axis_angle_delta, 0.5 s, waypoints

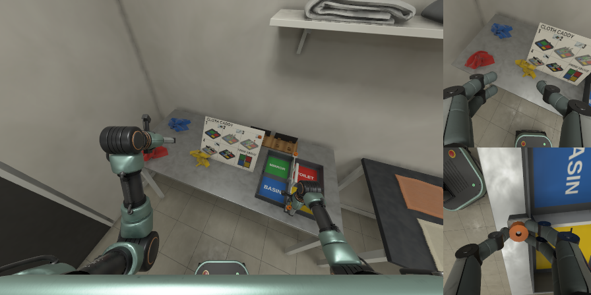R 414 -371 878, 0 0 -100, 90 -44 0, 19, tips 0 -18 145, 12 19 146, -12 17 146. L 545 238 1271, 69 0 -72, 0 -100 0, 59, tips 0 39 146, 12 -38 147, -12 -38 147. Base. Head 0 49. Camera 132 -1 1700, 66 0 -75, 0 -100 0

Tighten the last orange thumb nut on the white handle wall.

right position: 0.2 0.2 0.0; rotation: 0.00 -0.01 -1.00 59.5; gripper: 0.5; thumb: 0.0 1.1 -0.4; index: 0.0 -0.8 -0.2; middle: 0.0 -0.8 -0.2
left position: 0.0 0.0 0.0; rotation: -0.11 0.99 -0.02 0.1; gripper: 6.0; thumb: 0.0 0.0 0.0; index: 0.0 0.0 0.0; middle: 0.0 0.0 0.0
base: 0.0 0.0 0.0
